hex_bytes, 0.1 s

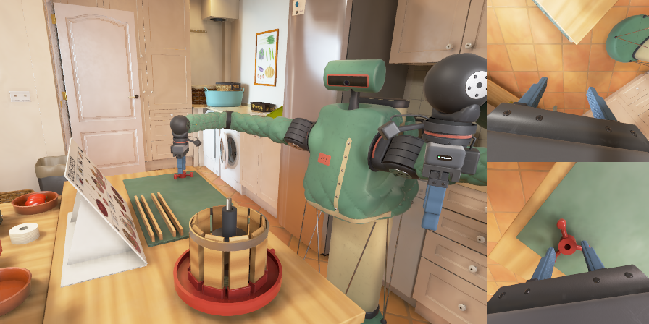R -277 429 1330, 0 100 0, -6 0 -100, 50. L 320 214 461, 0 100 0, 53 0 85, 76. Base. Camera 476, 1 28 96, 100 -2 0

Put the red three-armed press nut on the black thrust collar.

7FA7FC8248008008008C78008008008008008004E4800800800
